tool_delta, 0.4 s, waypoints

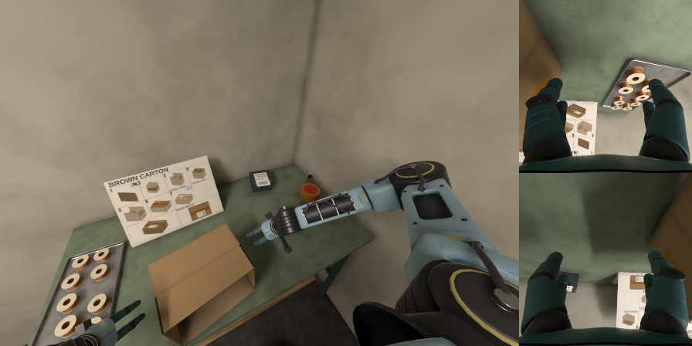R 24 611 401, -28 86 43, -83 1 -56, 112, tips 18 -66 131, 19 66 131, -19 67 131, -19 -66 131. L -392 610 107, -31 86 41, -81 -1 -59, 112, tips 19 66 131, 19 -66 131, -19 -66 131, -19 66 131. Base. Head -27 38. Camera 740, 0 62 78, 100 0 0

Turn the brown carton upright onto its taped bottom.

R503502498501442500500t500500500i500501499m500500500r500500500 L503497497499442500500t500500500i500499500m500500500r500500500 B500500500 E500500
